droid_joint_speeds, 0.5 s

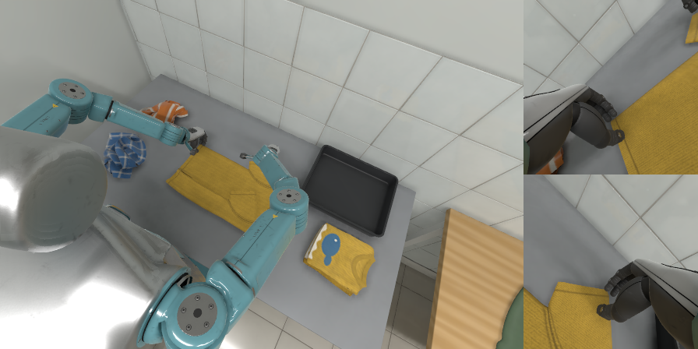R joints 77 16 -110 56 46 -39 72, 630 -135 812, 0 0 -100, 100 0 0, 28, tips 15 25 125, 21 68 125, 4 69 125. L joints 82 29 -120 84 32 -45 94, 554 168 812, 0 0 -100, -100 0 0, 28, tips 15 -25 124, 21 -68 125, 4 -68 125. Torso joints 354. Base. Camera 107 -290 1692, 45 16 -88, 45 -89 7

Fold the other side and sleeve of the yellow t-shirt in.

[-0.07, -0.06, 0.01, -0.16, 0.02, 0.07, -0.05, 0.71, 0.000, 0.000, 0.000, 0.000, 0.000, 0.000, 0.000, 0.000, 0.000, -0.06, -0.04, 0.01, -0.11, -0.02, 0.05, -0.01, 0.71, 0.000, 0.000, 0.000, 0.000, 0.000, 0.000, 0.000, 0.000, 0.000, 0.000, 0.000, 0.000, 0.000]
